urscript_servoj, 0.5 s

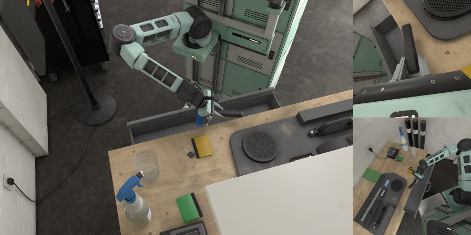R joints 33 76 80 123 129 -42 -42, 523 162 961, -35 56 -75, 90 42 -10, 28. Torso joints 711. Camera 1243 406 2066, -46 -30 -84, -50 87 -4
servoj([0.5684, 1.3234, 1.3960, 2.1534, 2.2509, -0.7404, -0.7362])
rq_move(191)
set_torso([0.711])

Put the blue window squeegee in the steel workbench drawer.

servoj([0.6675, 1.4375, 1.3955, 2.1641, 2.2925, -1.0300, -1.0672])
rq_move(255)
set_torso([0.712])
